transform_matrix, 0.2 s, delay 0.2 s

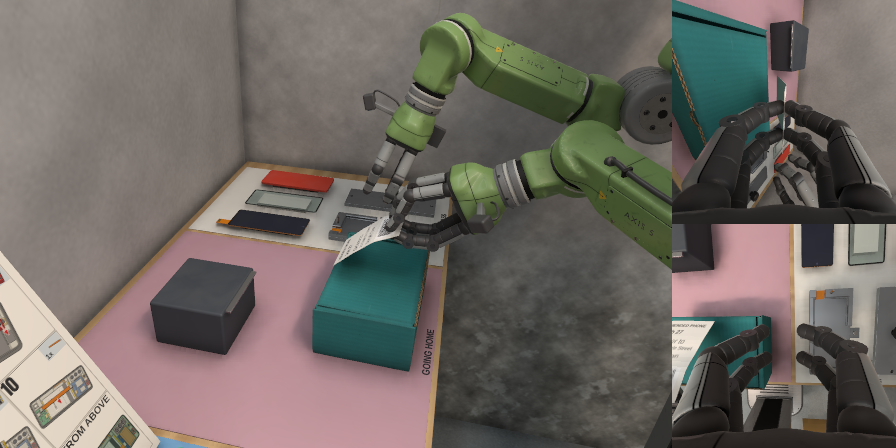R 485 -156 954, 35 8 -93, 0 -100 -9, 29, tips 18 -23 146, 18 22 146, -18 23 146, -18 -23 147. L 437 0 974, 87 -1 -50, 50 -1 87, 0, tips 18 6 146, 18 -6 146, -18 -7 146, -18 6 146. Base. Camera 384 658 1342, 19 -85 -50, -97 -23 3
right matrix: 0.938 0.003 0.347 0.485 -0.027 -0.996 0.081 -0.156 0.346 -0.085 -0.934 0.954; gripper: 0.029; thumb: 0.018 -0.023 0.146; index: 0.018 0.022 0.146; middle: -0.018 0.023 0.146; ring: -0.018 -0.023 0.147
left matrix: 0.014 0.501 0.865 0.437 1.000 -0.007 -0.012 0.000 -0.001 0.865 -0.501 0.974; gripper: 0.000; thumb: 0.018 0.006 0.146; index: 0.018 -0.006 0.146; middle: -0.018 -0.007 0.146; ring: -0.018 0.006 0.146
base: 0.000 0.000 0.000

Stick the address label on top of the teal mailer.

right matrix: 0.943 -0.016 0.331 0.487 -0.044 -0.996 0.077 -0.150 0.329 -0.087 -0.941 0.953; gripper: 0.030; index: 0.018 0.023 0.146; ring: -0.018 -0.023 0.146
left matrix: 0.023 0.495 0.869 0.437 1.000 -0.011 -0.020 0.000 -0.001 0.869 -0.495 0.964; thumb: 0.018 0.001 0.144; index: 0.018 0.001 0.143; middle: -0.018 -0.001 0.143; ring: -0.018 -0.001 0.143
